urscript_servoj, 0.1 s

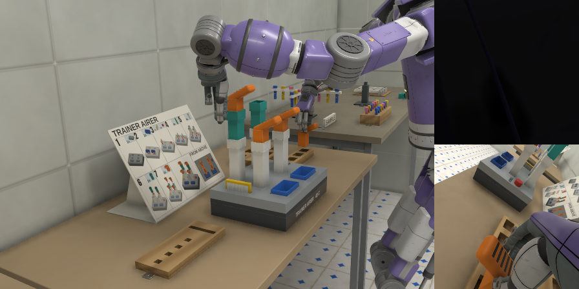R joints 60 83 -79 94 128 -43 -89, 343 -371 124, 0 0 -100, 34 94 0, 32, tips 15 22 124, 23 69 125, 7 69 125, -10 40 60. L joints 84 48 -39 53 95 -100 -78, 531 366 333, 0 0 -100, -19 98 0, 20, tips 15 -29 124, 23 -64 126, 6 -64 125, -10 -40 66. Torso joints 498. Base. Camera 299 1413 563, 22 -94 -27, -98 -22 -4
servoj([1.0485, 1.4503, -1.3794, 1.6411, 2.2337, -0.7586, -1.5465]) # right
rq_move(169) # right
set_thumb([0.015, 0.022, 0.124]) # right
set_index([0.023, 0.069, 0.125]) # right
set_middle([0.007, 0.069, 0.125]) # right
set_ring([-0.010, 0.040, 0.060]) # right
servoj([1.4631, 0.8448, -0.6891, 0.9214, 1.6539, -1.7440, -1.3536]) # left
rq_move(202) # left
set_thumb([0.015, -0.029, 0.124]) # left
set_index([0.023, -0.064, 0.126]) # left
set_middle([0.006, -0.064, 0.125]) # left
set_ring([-0.010, -0.040, 0.066]) # left
set_torso([0.498])
set_base([0.000, 0.000, 0.0000])

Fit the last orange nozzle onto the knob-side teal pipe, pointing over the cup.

servoj([1.1227, 1.4665, -1.3297, 1.7793, 2.1118, -0.7966, -1.3117]) # right
rq_move(208) # right
set_thumb([0.018, 0.050, 0.116]) # right
set_index([0.022, 0.055, 0.121]) # right
set_middle([0.006, 0.055, 0.120]) # right
set_ring([-0.010, 0.041, 0.057]) # right
servoj([1.4644, 0.8431, -0.6900, 0.9173, 1.6527, -1.7441, -1.3556]) # left
rq_move(201) # left
set_middle([0.006, -0.065, 0.126]) # left
